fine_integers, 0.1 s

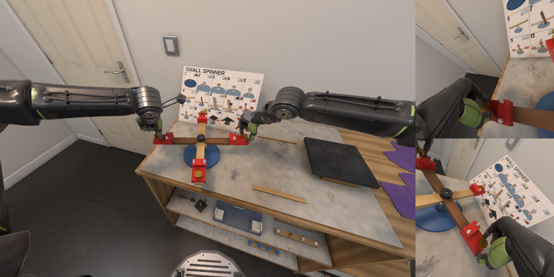R 521 -127 136, -1 -1 -100, 91 42 -1, 20, tips 15 22 125, 15 71 126, 6 43 72, -10 40 64, -21 40 57. L 515 228 134, 0 0 -100, -80 -60 0, 7, tips 16 -30 124, 16 -62 125, 6 -44 71, -10 -40 64, -21 -39 57. Base. Head 3 44. Camera 105 3 511, 72 4 -69, 5 -100 0
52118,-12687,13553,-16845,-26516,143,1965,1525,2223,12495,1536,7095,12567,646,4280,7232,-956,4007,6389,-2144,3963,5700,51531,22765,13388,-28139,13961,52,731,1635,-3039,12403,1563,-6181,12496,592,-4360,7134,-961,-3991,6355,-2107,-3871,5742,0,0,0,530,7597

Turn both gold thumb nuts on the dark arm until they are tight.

52213,-12600,13545,-11968,-28998,32,1985,1509,2238,12495,1527,7142,12576,646,4381,7432,-956,4007,6589,-2136,3956,5835,51518,22938,13387,-25367,18524,65,0,1583,-4644,11867,1752,-4852,12106,592,-4360,6834,-961,-3991,6055,-2007,-3971,5442,0,11,5,538,7597
